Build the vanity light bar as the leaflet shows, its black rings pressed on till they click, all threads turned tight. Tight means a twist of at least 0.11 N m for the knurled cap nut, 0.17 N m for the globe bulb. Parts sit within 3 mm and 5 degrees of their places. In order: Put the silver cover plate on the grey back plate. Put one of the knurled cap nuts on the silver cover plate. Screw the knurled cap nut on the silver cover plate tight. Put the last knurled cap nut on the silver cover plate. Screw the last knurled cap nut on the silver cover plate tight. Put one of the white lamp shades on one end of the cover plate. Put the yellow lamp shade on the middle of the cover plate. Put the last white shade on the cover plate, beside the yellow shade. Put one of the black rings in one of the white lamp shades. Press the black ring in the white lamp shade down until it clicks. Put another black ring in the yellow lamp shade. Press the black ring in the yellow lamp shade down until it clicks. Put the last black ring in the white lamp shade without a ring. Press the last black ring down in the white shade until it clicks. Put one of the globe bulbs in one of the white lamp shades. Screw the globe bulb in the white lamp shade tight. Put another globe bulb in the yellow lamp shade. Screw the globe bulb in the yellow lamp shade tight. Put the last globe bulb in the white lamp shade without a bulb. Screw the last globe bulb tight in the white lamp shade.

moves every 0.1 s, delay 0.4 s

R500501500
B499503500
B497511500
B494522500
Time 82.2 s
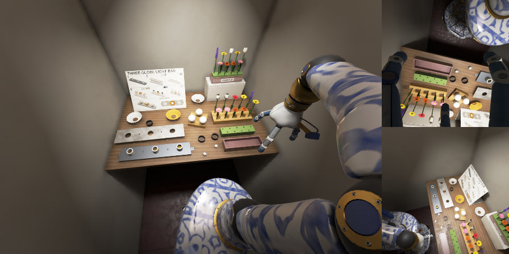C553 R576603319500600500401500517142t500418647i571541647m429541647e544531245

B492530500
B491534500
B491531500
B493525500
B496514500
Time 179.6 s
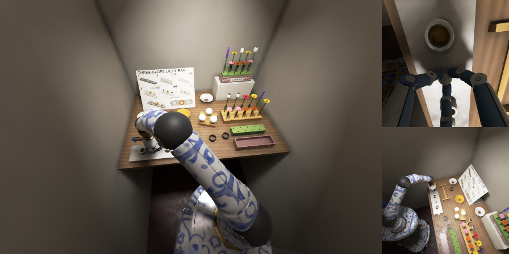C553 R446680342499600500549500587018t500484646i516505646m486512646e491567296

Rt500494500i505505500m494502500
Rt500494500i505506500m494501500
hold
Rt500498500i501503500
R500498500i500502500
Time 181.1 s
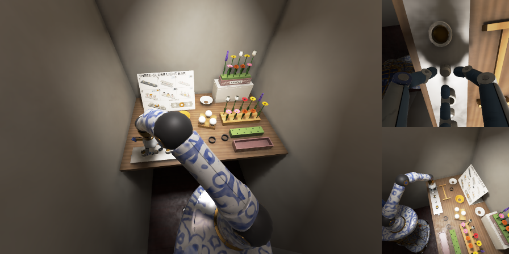C553 R446680342499600500550500587035t500474646i522513646m478513646e491566296

R510493531500498499500t500483500i516509500m484509500
R510496531t500482500i516510500m484510500
R508501524t500482500i516510500m483510500
R505505516t500482500i517510500m483510500
R502505507t500484500i515508500m485508500
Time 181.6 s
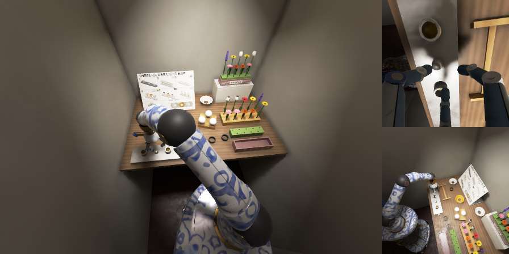C553 R448674350500600500549501587063t500460647i534519647m466519646e494567300

R501503502t500490500
hold
hold
R500501500500499500500
hold
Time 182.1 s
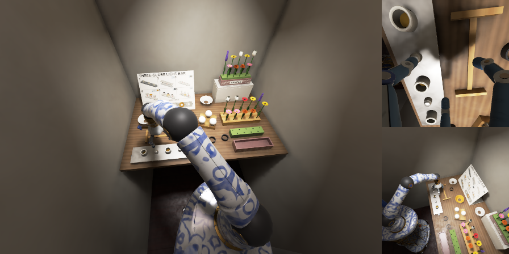C553 R451675359500600500548500588118t500432647i558533647m442533647e495571304

B505505500
B513513500
B522522499
B530529499
B536536499
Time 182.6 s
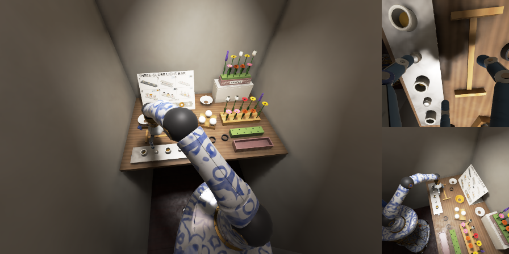C552 R451675359500600500547500588123t500430647i561535647m440535647e494571305

B540540499
B541542499
B541540499
B538537499
B533532499
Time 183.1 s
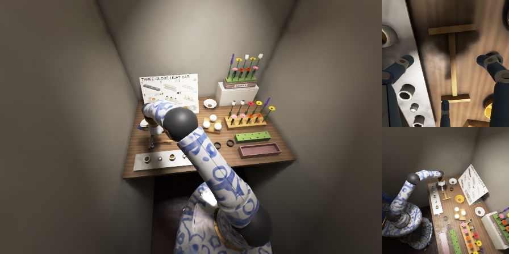C552 R451675360500600500547500588123t500430647i561535647m439535647e493571307

B525526500
B517517500
B508508500
hold
hold
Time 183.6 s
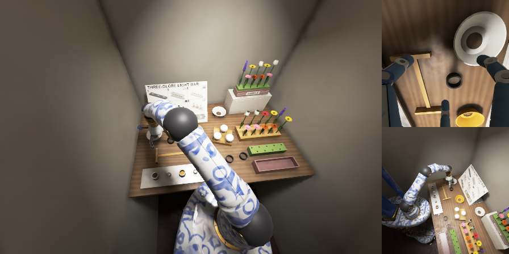C553 R451675359500600500547500588123t500430647i561535647m439535647e495571304

hold
hold
hold
hold
R495499506
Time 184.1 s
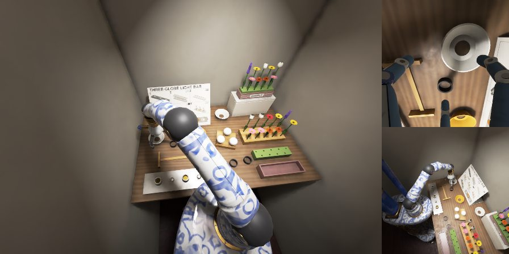C552 R451675360500600500547500588123t500430647i561535647m439535647e495571304

R488498512
R482498519
R478498522
R481501520
R486505514
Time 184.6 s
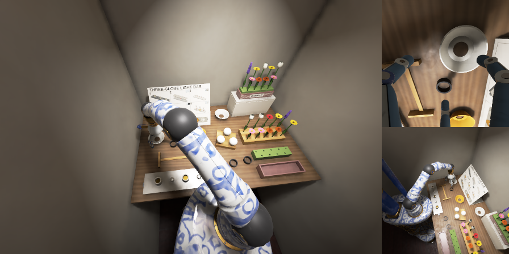C552 R450674361500600500547500588123t500430647i561535647m439535647e494571305

R493505507
R498503502
hold
hold
R500506500501500500500
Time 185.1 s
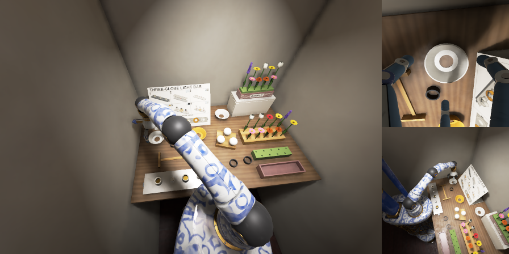C553 R441675370500600499547500588123t500430647i561535647m439535647e490587310

R501511500
R501516500
R501518501t500503500i498499500m502499500
R500520501t500504500i496498501m504498501
R501519500t500507500i493496501m508496501
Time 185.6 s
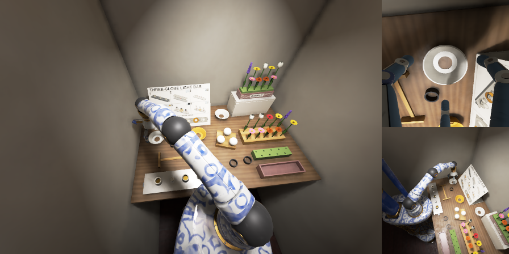C553 R441677370500600500547500588123t500430647i561535647m439535647e490587310

R500515500t500504500i497499500m503498500
R500511500t500507500i494497499m506497499
R500507500t500507500i498499499m502499499
Ri497498500m503498500
Rt500496500
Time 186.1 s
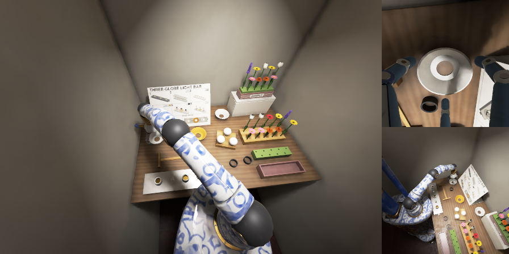C553 R441686370500600500547500588111t500436647i555532648m445532647e489592312

Rt500499501i493496501m507495501
R500500499t500503500i490494500m510494500
R501493498t500505500i491495500
R501484495t500507500i490495500m510495500
R503476486
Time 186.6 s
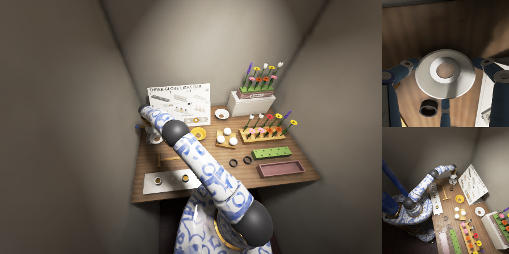C553 R441687370500600500547500588107t500438647i553531647m447530647e489593312

R505473477
R506474470
R507478469500499500500
R505486473499499500500
R504495481
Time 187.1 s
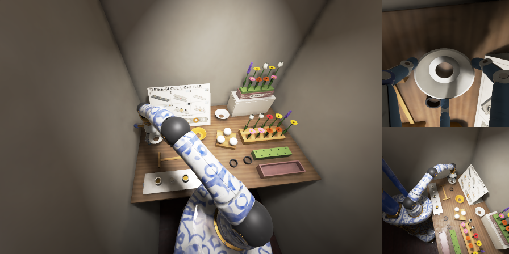C553 R442678365500600501547499588104t500438647i552529647m449528647e490581308

R502500491
hold
hold
R500501500
B499500500
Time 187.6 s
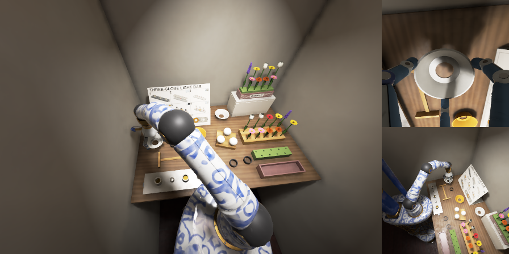C553 R445672354500600500546500589104t500438647i552529647m449528647e492569300

B491497500
B480494500
B472492500
B475493500
B488495500
B501490500
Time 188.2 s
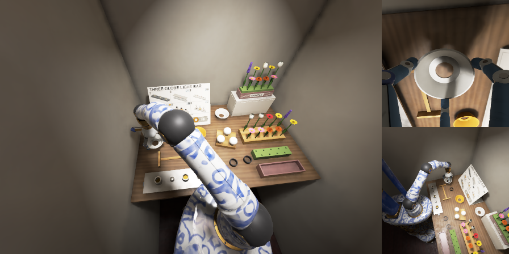C553 R445672353500600500546500589104t500438647i552529647m449528647e492569300

B509477500
B512461500
B514450500
B516445500
B516446500
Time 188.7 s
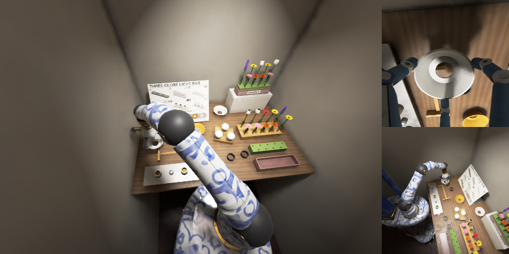C553 R445672353500600500546500589104t500438647i552529647m449528647e493569300

B515451501
B511462500
B507477500
B504492500
B509502500
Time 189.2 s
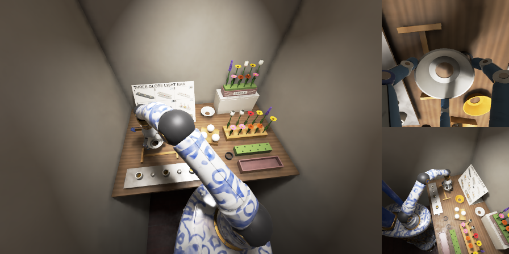C553 R444672354500600500546500589104t500438647i552529647m449528647e492569300

B519507500
B529509500
B534510500
B534511500
B530510501
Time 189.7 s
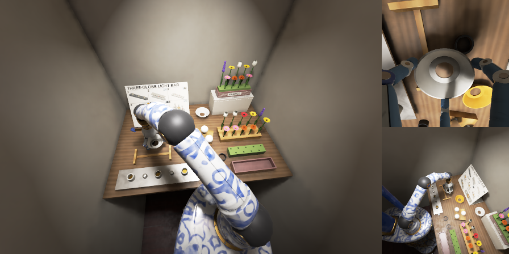C552 R444671354500600500546500589104t500438647i552529647m449528647e492569301

B523507501
B513503500
hold
hold
hold
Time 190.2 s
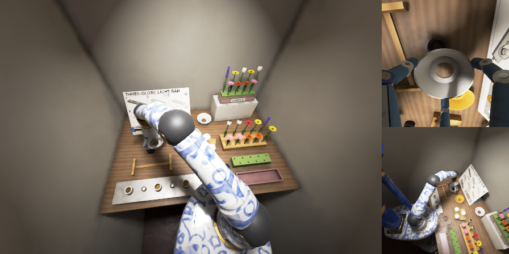C553 R445672353500600500546500589104t500438647i552529647m449528647e493569300

hold
hold
hold
R498500492500498500500
R494500483500496500500
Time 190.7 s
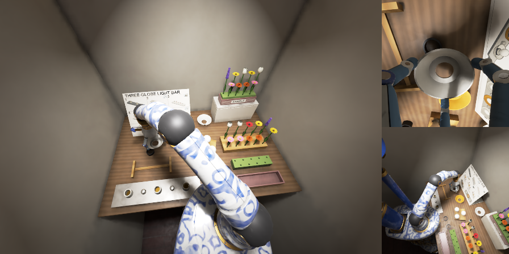C553 R444672353500600500546500589104t500438647i552529647m449528647e492569300

R490498472500494500500
R487498464500492500500
R484497454500490500500
R481497446500488500500
R480497442500487500500
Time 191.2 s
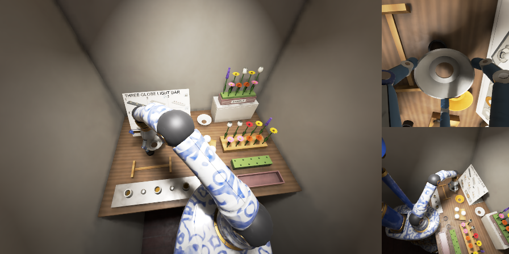C553 R442671347500600500542500591104t500438647i552529647m449528647e492566297

R480497442499487500500
R480498442499487500500
R480498442500487500500
R480499442500488499500
R480501443499488499500
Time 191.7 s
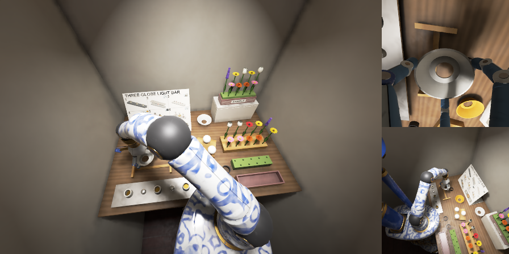C552 R433669320500600500522500598104t500438647i552529647m449528647e490559284

R482503451499489500500
R486505460499491500500
R490508471499493500500
R494509481500495500500
R497506492
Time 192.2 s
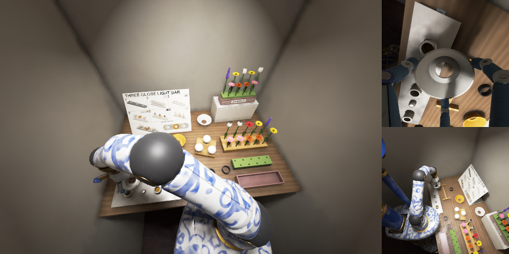C552 R424669293500600500501500600104t500438647i552529647m449528647e487557274

hold
R500501500
hold
hold
R500502500
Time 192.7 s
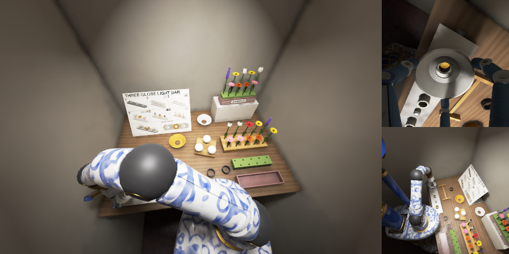C552 R420672282500600500492500600104t500438647i552529647m449528647e483559268

R501504500
R501505500501500501500
R501505500
R500507500
R500509500
R500511500
R500512500
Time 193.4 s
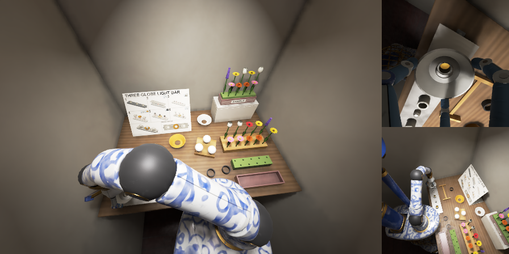C553 R420673282500600501492499600104t500438647i552529647m449528647e483559268

R500513500
R500512500i490496500m510496500
R500509500
R500506500t500505500i492497500m508497500
Rt500502500i498499500m503499500
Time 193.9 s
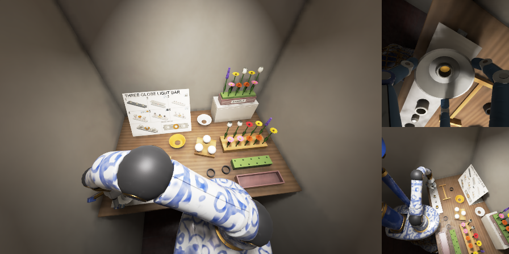C553 R420678282500600501493499600103t500438647i551529647m449529647e481562268

Rt500499500i501500500m499500500
Rt500498500i501500500m499500500
Rt500498500i501500500m498500500
Rt500497500i502501500m498501500
Rt500495500i505503500m494504500
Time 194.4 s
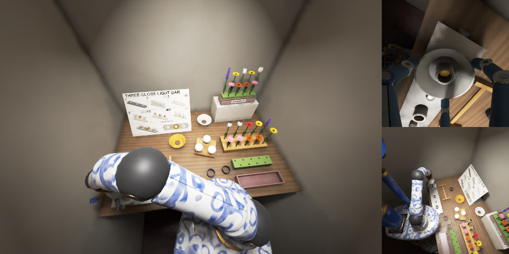C553 R420681282500600501493499600106t500438647i553530647m448530647e480563269

Ri505503500
Ri504503500
hold
hold
Rm500501500
hold
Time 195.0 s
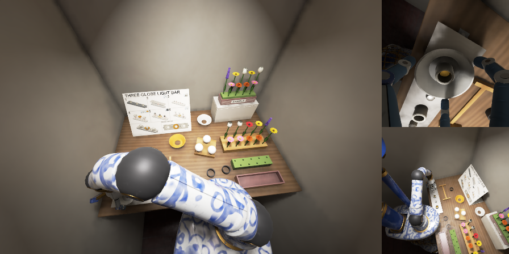C553 R420681282499600501493499600118t500432647i558533647m442533647e480563269

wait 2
R500493500
R502484502t500498500i502501500m498501500
R507481509
R514483519
R523487532
R530489542500500499500
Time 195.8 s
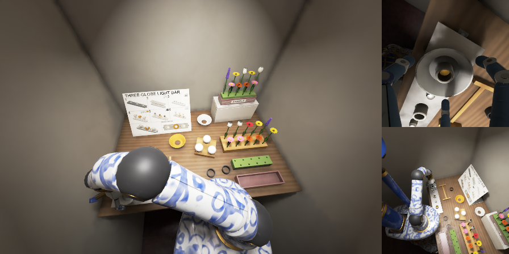C552 R420678282499600501493499600120t500431647i559534647m441534647e481561269

R535492549
R538495553
R539497554
R539498554
R538500554
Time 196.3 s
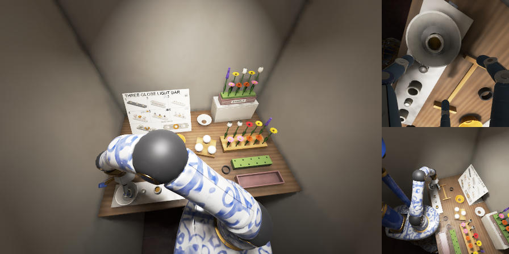C553 R432670300500600501492499600123t500430647i560535647m440535647e490554276

R538500554500500499500
R538501554
R539502554
R539504554
R538506552500501499500
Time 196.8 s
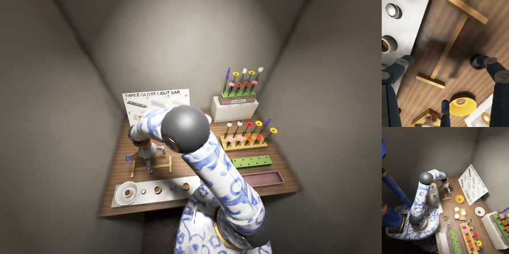C552 R450669325499600501492499600123t500430647i560535647m440535647e499553287

R533507547
R527508540
R520510528
R513511517
R506507508
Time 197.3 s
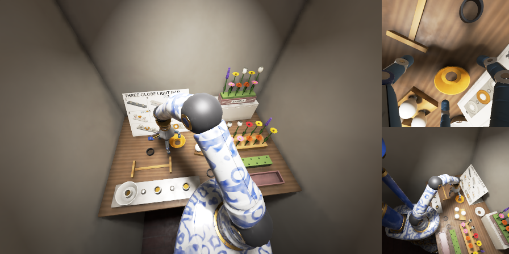C553 R469671353500600500493500600123t500430647i560535647m440535647e508556301

hold
R500501500
hold
R500502500
R500506499
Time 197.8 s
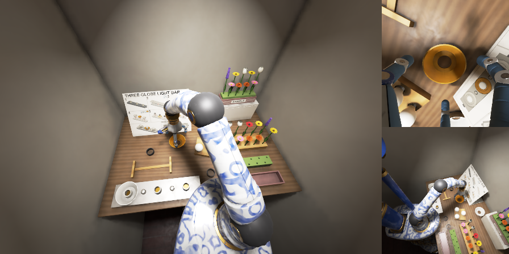C553 R477674364500600500493500600123t500430647i560535647m440535647e511562309

R501511499
R501516498
R501519499t500503500i499499500m502499500
R500520499t500505501i497498501m504498501
R500519500t500507501i493496501m507496501
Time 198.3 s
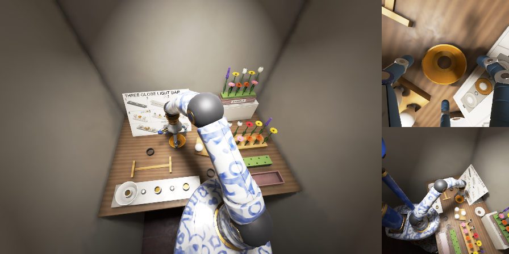C553 R477676364500600501493499600123t500430647i560535647m440535647e511563309

R500516500t500504500i497498500m503498500
R501512500t500507499i494497499m506496499
R500507499t500507499i494497499m502499499
Ri498499499m503498499
R500501500t500496500i499499500m503499500
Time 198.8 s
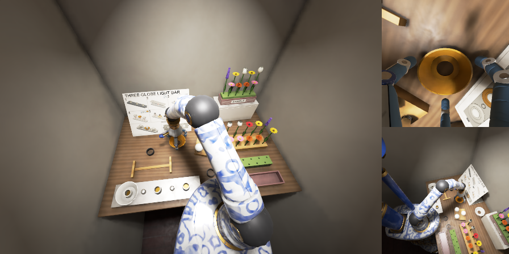C553 R477686363501600500493500600111t500436648i555532648m445532647e509567312

Rt500499501i495496501m508495501
R500500500t500503501i491494501m510494501
R500493498
R499485493t500508500i489495500m511495500
R495480481499499501500
R491479467
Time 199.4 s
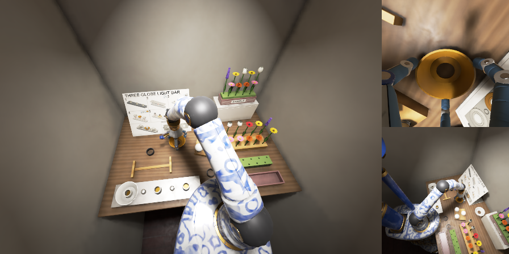C553 R477687363500600501493500600105t500438647i553529647m448529647e509568313

R488481452
R485483441t500506500
R483486436500499500500
R483488435
R483490434
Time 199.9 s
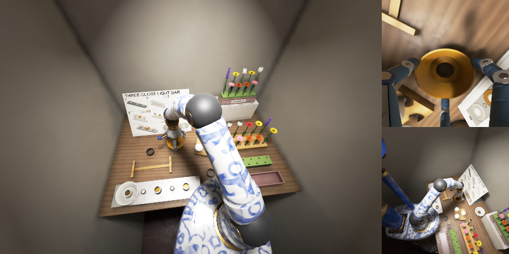C553 R475678353499600500492500600103t500439647i552529647m449529647e509558303

R483491434
R483493434499499500500
R483495436
R485498441498499500500
R487501450
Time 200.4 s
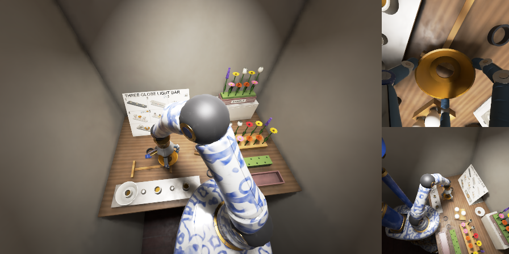C553 R467672324499600501491499600103t500439647i552529647m449529647e508547287

R490505464
R493508477
R497507489
hold
hold
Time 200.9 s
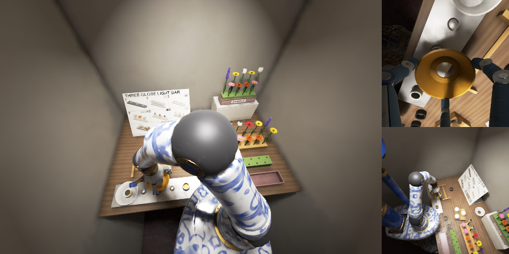C552 R459669290500600500490500600103t500439647i552529647m449529647e505542271

hold
R499502500501500500500
R499503501
R499505501501499499500
R499507501501500499500
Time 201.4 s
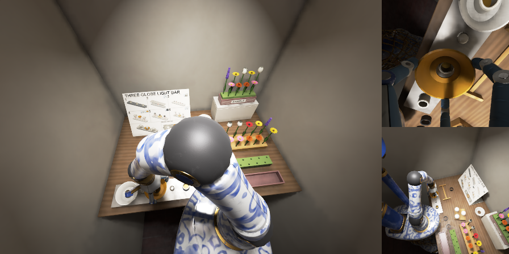C553 R458671286500600499490501599103t500439647i552529647m449529647e504543270

R499509500501500499500
R500510500
R500511500
R500512500
R500512500
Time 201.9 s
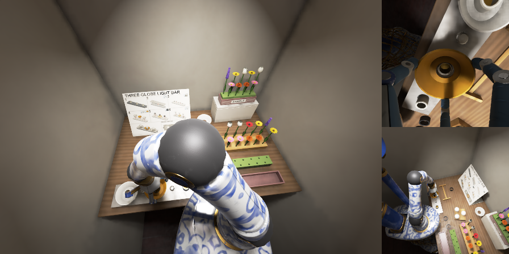C552 R458674287501600501490499599103t500439647i552529647m449529647e501544270

R500512500
R500510500
R500506500t500505500i492496500m508496500
Rt500502500i498499500m503499500
Rt500499500i501500500m499500500
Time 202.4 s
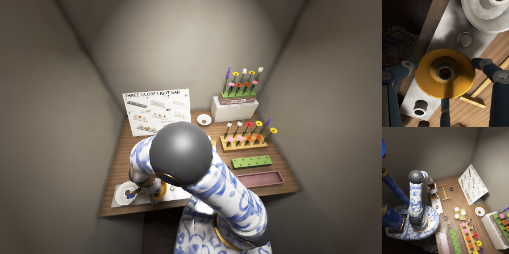C553 R458680287501600501490499599103t500439647i552529647m449529647e497547271

Rt500499500i501501500m499501500
Rt500498500i501501500m499501500
Rt500498500i502501500m498501500
Rt500495500i505503500m495503500
Rt500495500i506503500m494504500
Ri504503500
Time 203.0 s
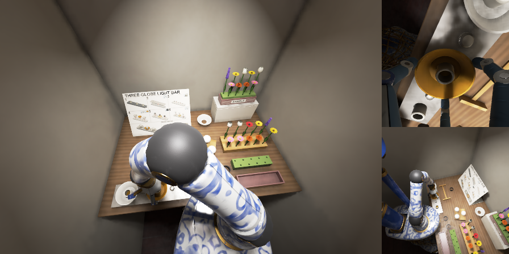C553 R458681287501600501490499599107t500438647i553530647m447530647e496548272

hold
hold
hold
hold
hold
R501493500
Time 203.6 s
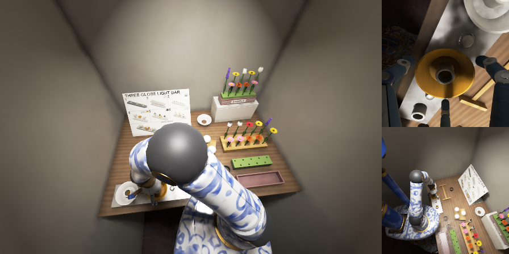C553 R458681287501600501490499599120t500432647i559534647m441534647e496548272

R502485501t500498500i502501500m498501500
R510481506
R520483513500499500500
R532484523
R541484530500498500500
R546485537
R547486542500498499500
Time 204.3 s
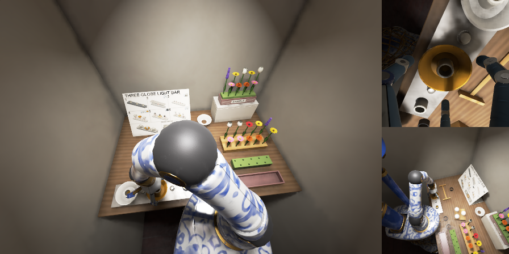C552 R459676288501600502490499599123t500430647i560535647m440535647e501545271

R546488545500498499500
R544489547500498499500
R542489550500498499500
R540490552500498499500
R538492554
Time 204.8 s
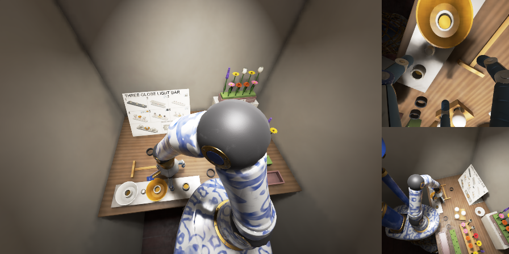C553 R481666306500600501486499599123t500430647i560535647m440535647e520537276

R536493555500498499500
R534493557
R532494558501498500500
R529496559501498500500
R526497560501498499500
